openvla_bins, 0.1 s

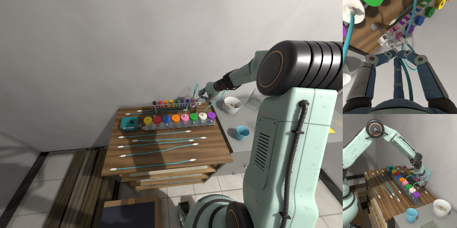R 202 -133 794, -36 13 92, -46 -89 -6, 9, tips 0 -20 149, 9 -2 146, -9 -2 146. Base. Head -6 50. Camera 1552, 0 -64 -77

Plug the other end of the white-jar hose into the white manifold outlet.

128 128 133 128 128 128 17 128 128 128 128 128 128 128 128 128 128 128 128 128 128
